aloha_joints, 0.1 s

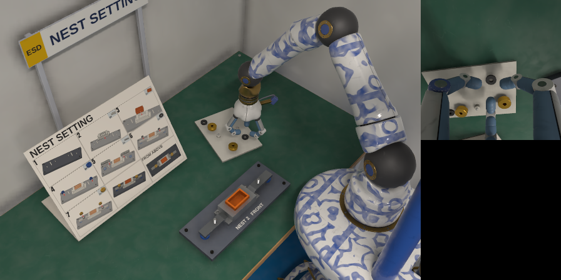R joints 27 51 24 100 -33 36 -108, 535 -75 38, 1 -1 -100, -55 83 -1, 35, tips 0 -26 133, 22 13 133, -22 13 133. Torso joints 583. Base. Camera -119 784 1214, 45 -48 -75, -73 -68 0
[0.464, 0.884, 0.413, 1.742, -0.567, 0.623, -1.878, 0.25, 0.000, -0.026, 0.133, 0.022, 0.013, 0.133, -0.022, 0.013, 0.133, 0.583, 0.000, 0.000, 0.000]

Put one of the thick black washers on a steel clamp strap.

[0.452, 0.908, 0.398, 1.735, -0.578, 0.607, -1.868, 0.25, 0.000, -0.026, 0.133, 0.022, 0.013, 0.133, -0.022, 0.012, 0.133, 0.583, 0.000, 0.000, 0.000]
